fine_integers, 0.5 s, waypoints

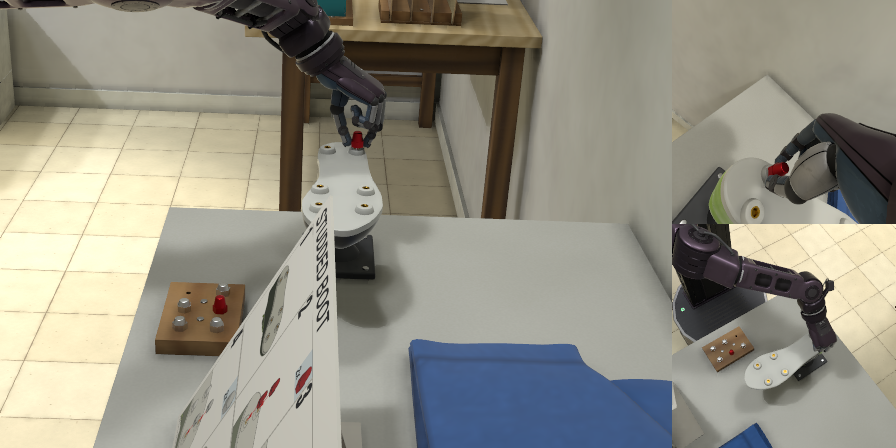R 633 43 970, 0 0 -100, 100 0 0, 5, tips 13 26 105, 14 51 106, 6 37 59, -8 35 53, -18 34 47. Base. Camera 583 -1344 1499, 2 90 -43, 100 0 4
63277,4253,96981,22153,22252,28,541,1344,2623,10451,1414,5139,10605,581,3710,5901,-815,3470,5275,-1829,3355,4729,0,0,0

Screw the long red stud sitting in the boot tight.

63209,4371,97038,22187,22223,82,315,72,2848,10453,2451,4898,10604,580,3705,5859,-821,3472,5147,-1800,3357,4689,-21,-9,-1
